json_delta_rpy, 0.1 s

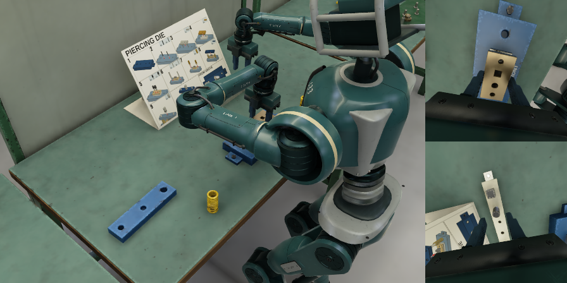R 566 -257 916, 0 0 -100, -100 2 0, 43. L 338 -63 907, 1 0 -100, -100 2 -1, 52. Base. Camera -256 884 1834, 47 -56 -68, -76 -65 0

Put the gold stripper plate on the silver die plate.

{"left": {"position": {"x": -0.5, "y": 0.5, "z": -4.2}, "grip": 0.39}}
